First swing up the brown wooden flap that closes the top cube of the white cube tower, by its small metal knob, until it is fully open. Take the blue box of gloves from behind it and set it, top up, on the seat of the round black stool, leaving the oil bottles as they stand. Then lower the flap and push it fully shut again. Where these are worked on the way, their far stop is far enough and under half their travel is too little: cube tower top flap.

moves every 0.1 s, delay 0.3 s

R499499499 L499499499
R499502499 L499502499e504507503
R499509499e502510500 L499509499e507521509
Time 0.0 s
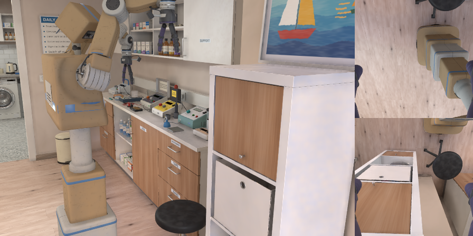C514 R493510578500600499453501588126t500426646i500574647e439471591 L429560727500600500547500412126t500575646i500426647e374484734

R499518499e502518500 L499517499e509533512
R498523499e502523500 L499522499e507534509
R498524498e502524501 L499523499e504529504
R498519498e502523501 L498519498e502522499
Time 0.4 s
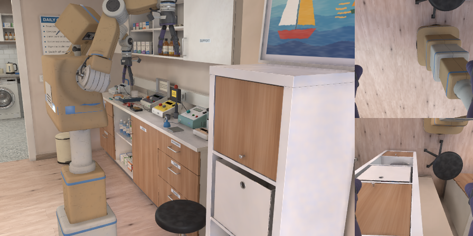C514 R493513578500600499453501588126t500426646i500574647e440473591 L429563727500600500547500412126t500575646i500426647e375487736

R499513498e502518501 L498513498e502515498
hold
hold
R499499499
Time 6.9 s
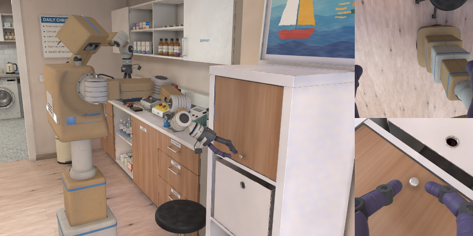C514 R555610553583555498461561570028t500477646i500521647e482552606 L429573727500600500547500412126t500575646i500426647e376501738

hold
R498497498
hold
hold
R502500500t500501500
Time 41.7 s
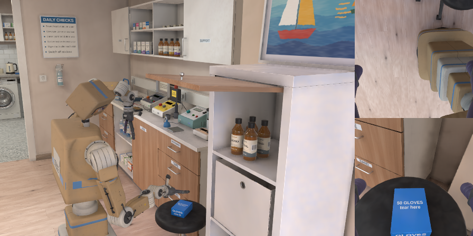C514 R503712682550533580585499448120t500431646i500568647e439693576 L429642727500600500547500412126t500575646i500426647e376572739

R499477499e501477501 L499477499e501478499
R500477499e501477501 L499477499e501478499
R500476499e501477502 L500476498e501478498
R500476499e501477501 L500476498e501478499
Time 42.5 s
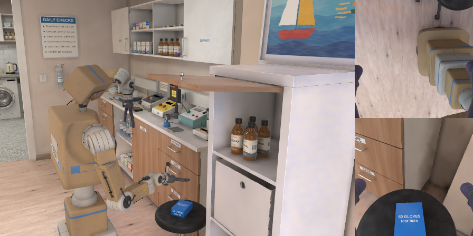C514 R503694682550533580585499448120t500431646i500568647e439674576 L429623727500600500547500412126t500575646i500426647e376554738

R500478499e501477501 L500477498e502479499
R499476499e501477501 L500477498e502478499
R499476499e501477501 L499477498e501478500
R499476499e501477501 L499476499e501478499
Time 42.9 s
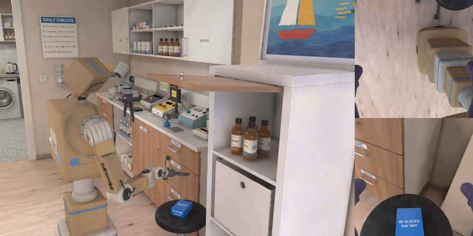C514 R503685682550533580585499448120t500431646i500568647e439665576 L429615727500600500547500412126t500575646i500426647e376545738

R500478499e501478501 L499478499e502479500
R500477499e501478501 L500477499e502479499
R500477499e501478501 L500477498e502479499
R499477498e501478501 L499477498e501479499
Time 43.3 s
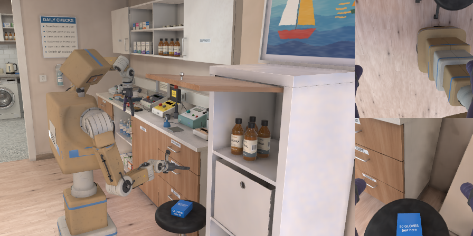C514 R502676682550533580585499448120t500431646i500568647e439656576 L429606727500600500547500412126t500575646i500426647e376536738

R499477498e501478501 L499477498e501479500
R499477499e501477501 L499477499e502479500
R499479499e502478502 L499478499e502479500
R500477499e502478501 L499477499e502478499
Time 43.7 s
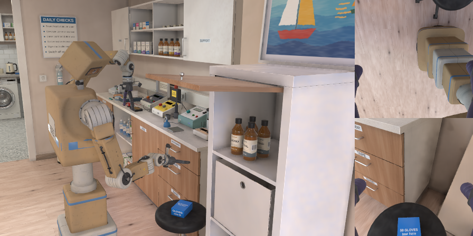C514 R503667682550533580585499448120t500431646i500568647e438647576 L429597727500600500547500412126t500575646i500426647e376527738

R500477499e501478501 L499478498e502479499
R500476499e501477501 L500476498e502478499
R499477498500500501500e501477501 L500477498e502478499
R499478498e501477501 L499477498e502478500
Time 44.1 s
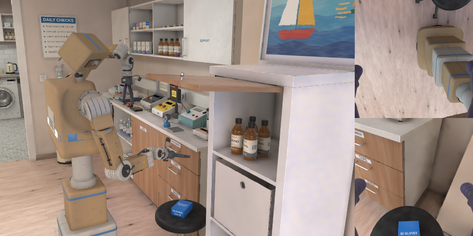C514 R503659682550533580585499448120t500431646i500568647e438638576 L429588727500600500547500412126t500575646i500426647e376518738

R499481499e501477501 L499481498e502480502
R499485499e501480502 L499485498e502484502
R500488499e501486501 L499489499e502489501
R500493499e501493501 L499493499e502494500
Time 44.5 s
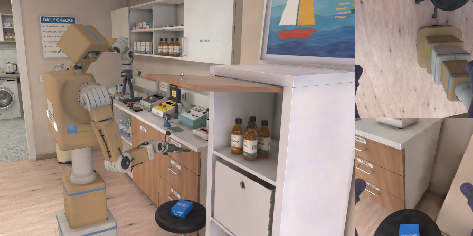C514 R502650682549533580585500448120t500431646i500568647e438629576 L429579727500600500547500412126t500575646i500426647e376509737

hold
hold
R502489492501503497500t500502500i500497500
R505479485503506494500t500512500i500488500
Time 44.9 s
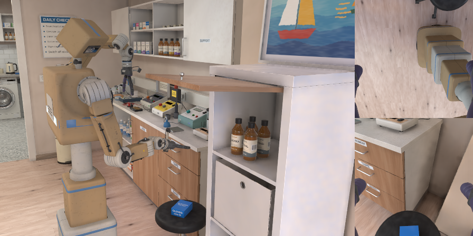C514 R503647682549533580585500448120t500431646i500568647e438623576 L429576727500600500547500412126t500575646i500426647e376504738

R509467477505509490500i500488500
R512459472506512487500t500510500i500488500
R513454469506514485500t500505500i500488500
R513453469506514485500t500504500i500488500
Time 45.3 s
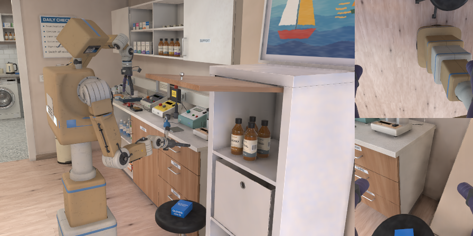C514 R504641678555529578582496444106t500438646i500561647e437624575 L429576727500600500547500412126t500575646i500426647e376504738

R513454470505514485500t500505500i500488500
R513454470504515485500t500507500i500488500e493501501
R513455470504515485500t500508500i500488500e495500503
R512454469503515484500t500509500i500488500
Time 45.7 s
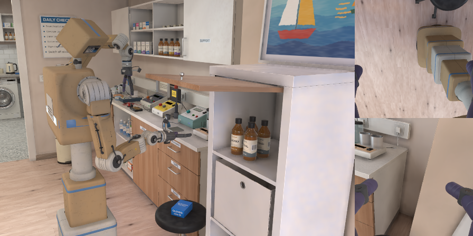C514 R510623666572510569569486429084t500447646i500547647e430625571 L429576727500600500547500412126t500575646i500426647e376504738

R511455469503515484500t500508500i500488500
R510455468503515485500t500508500i500488500
R509456469502515485500t500511500i500495500
R509457470501515485500t500512500i500495500
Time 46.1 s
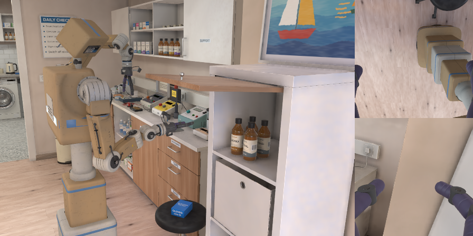C514 R516605654584491553550477417060t500456646i500533647e428625571 L429576727500600500547500412126t500575646i500426647e376504738

R508456469501515485500t500512500i500497500
R507456469501514485500t500502499i500496499
R507455469501515484500t500507498i500485496
R507455468500515484500t500503499i500497499
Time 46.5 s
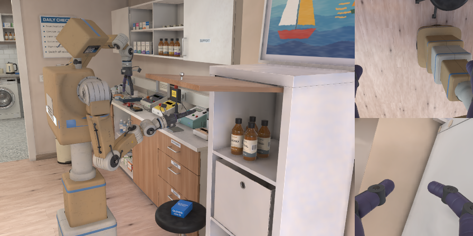C514 R520587641590472535526470408039t500469646i500525647e427625574 L429576727500600500547500412126t500575646i500426647e376504738

R505456469500515485500t500511498i500488496
R503455470500516486500t500502501i500507502e519495509
R500455472501517488500t500502500i500498500e519494515
R498455474501518489500t500498502i500508503
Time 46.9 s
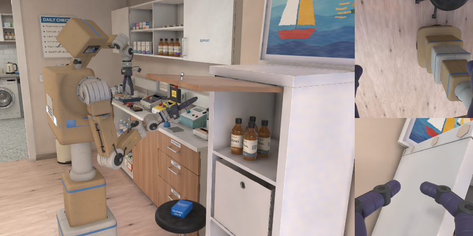C514 R523569629587453517501467405024t500476645i500516645e431624576 L429576727500600500547500412126t500575646i500426647e376504738

R498455474501519490500
R499456473502519491500t500499501
R500458472503518492500
R502459469503518492500
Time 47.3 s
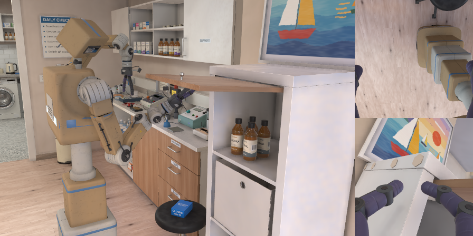C514 R524553618580441499476469408022t500479645i500517645e438622581 L429576727500600500547500412126t500575646i500426647e376504738

R503459467503519492500i500501500
R504459466504520492500
R504459467505519493500
R504460468506519495500
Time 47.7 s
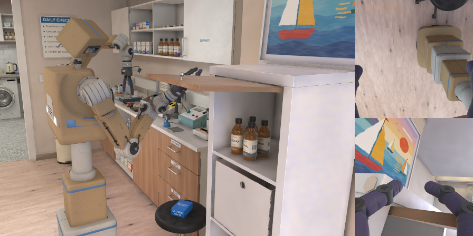C514 R524533605568431475447477418027t500478646i500521647e447617589 L429576727500600500547500412126t500575646i500426647e376504738

R503462468507519496500
R502464468507518496500
R501466466508517496500
R501469464509517496500
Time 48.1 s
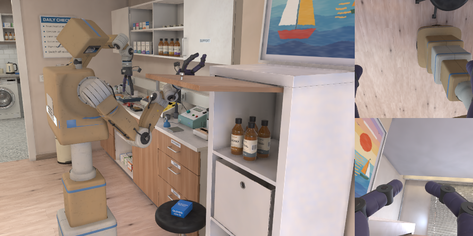C514 R526517592552428453425488435028t500478646i500522647e459607597 L429576727500600500547500412126t500575646i500426647e376504738

R499472463511517496500
R497474462512517497500
R494477463512516497500
R493480464512515496500
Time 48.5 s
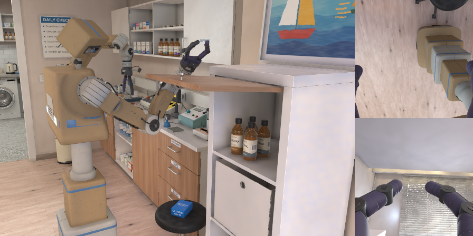C514 R527504578533432435411500455028t500478646i500522647e470593602 L429576727500600500547500412126t500575646i500426647e376504738

R493485463513515496500
R494489461514515497500
R497496459515514497500
R500502458516513498500
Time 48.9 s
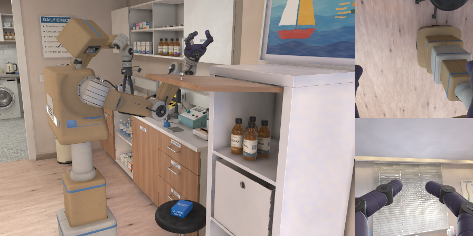C514 R524495563513443419403510478028t500478646i500522647e477577606 L429576727500600500547500412126t500575646i500426647e376504738

R501509459517512499500
R501513460518510499500
R499518462519509500500
R496521465519507500500
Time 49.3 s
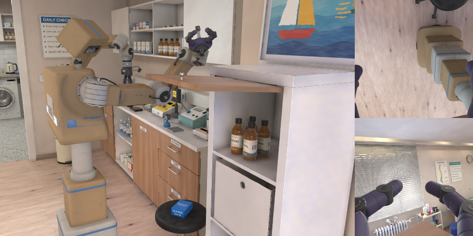C514 R524495547493461408401516500028t500478646i500522647e482558606 L429576727500600500547500412126t500575646i500426647e376504738

R491521470520506501500
R488520476520505500500
R486517484521504500500
R485513491521504500500
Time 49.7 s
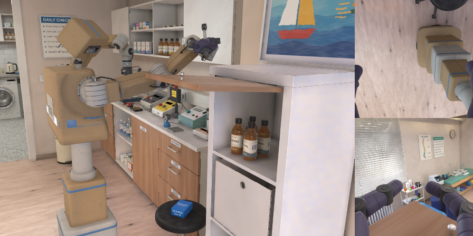C514 R523504532481486403403515517028t500478646i500522647e483540602 L429576727500600500547500412126t500575646i500426647e376504738

R485508498521503499500
R486505502521503499500
R486504505521504499500
R487506505520504499500
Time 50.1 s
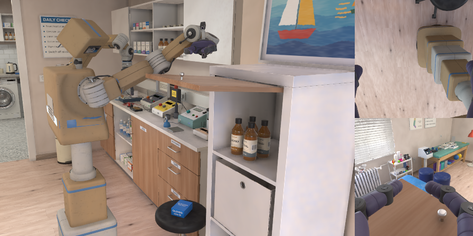C514 R519511526474513404404508527028t500478646i500522647e480525599 L429576727500600500547500412126t500575646i500426647e376504738

R486512504520504499500
R485518500520504499500
R485525493515504499500
R486529487509503500500
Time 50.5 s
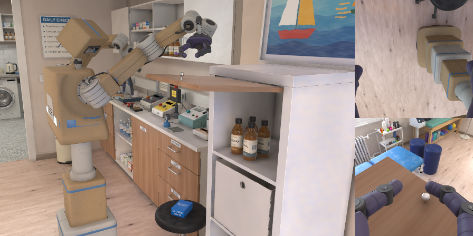C514 R514513529471537412405502532028t500478646i500522647e473509593 L429576727500600500547500412126t500575646i500426647e376504738

R489528486
R492521488501501500500
R495514491
R496508494
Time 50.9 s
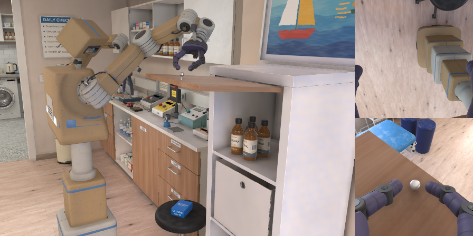C514 R508525526466555423407495537028t500478646i500522647e470504591 L429576726500600500547500412126t500575646i500426647e376504738

R496503497
R497501498
R498500499501500500500
hold
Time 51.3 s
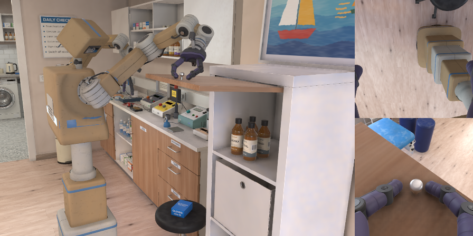C514 R507531523466555424408495538028t500478646i500522647e472508594 L429576727500600500547500412126t500575646i500426647e376504738

hold
hold
hold
R497500498
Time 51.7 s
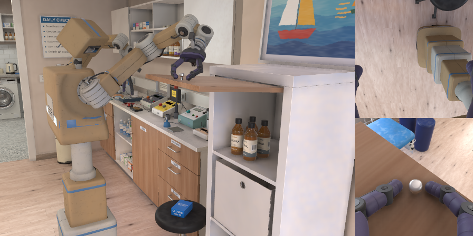C514 R507531523466555424407495538028t500478646i500522647e472508594 L429576727500600500547500412126t500575646i500426647e376504738

hold
Rt500499500
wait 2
R497499498t500505500i500495500
hold
R497499499t500505500i500495500
